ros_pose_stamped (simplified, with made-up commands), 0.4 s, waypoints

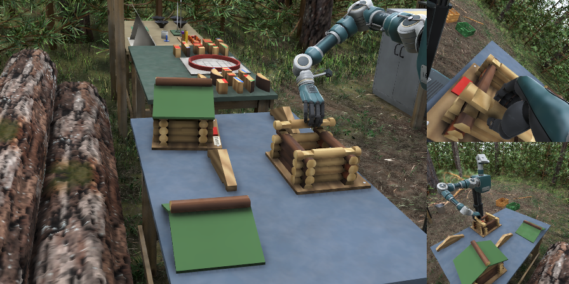R 307 -313 147, 1 16 -99, 1 99 16, 27, tips 16 25 124, 22 67 125, 4 67 126, -12 67 121, -28 63 110. Base. Camera 1099 1201 789, -24 -88 -41, -97 24 4
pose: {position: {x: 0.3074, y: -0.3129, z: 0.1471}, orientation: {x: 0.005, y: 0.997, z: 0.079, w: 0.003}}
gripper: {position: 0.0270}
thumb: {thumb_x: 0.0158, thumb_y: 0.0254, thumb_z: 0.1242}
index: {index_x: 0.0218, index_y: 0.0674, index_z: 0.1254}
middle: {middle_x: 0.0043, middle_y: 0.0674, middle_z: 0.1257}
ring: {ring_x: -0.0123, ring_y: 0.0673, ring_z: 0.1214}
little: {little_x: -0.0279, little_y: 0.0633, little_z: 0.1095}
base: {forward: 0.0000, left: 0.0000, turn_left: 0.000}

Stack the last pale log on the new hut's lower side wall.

pose: {position: {x: 0.3085, y: -0.3131, z: 0.1274}, orientation: {x: -0.013, y: 0.997, z: 0.080, w: 0.012}}
gripper: {position: 0.0125}
thumb: {thumb_x: 0.0165, thumb_y: 0.0644, thumb_z: 0.1072}
index: {index_x: 0.0200, index_y: 0.0455, index_z: 0.1174}
middle: {middle_x: 0.0047, middle_y: 0.0547, middle_z: 0.1212}
ring: {ring_x: -0.0124, ring_y: 0.0613, ring_z: 0.1199}
little: {little_x: -0.0269, little_y: 0.0633, little_z: 0.1095}
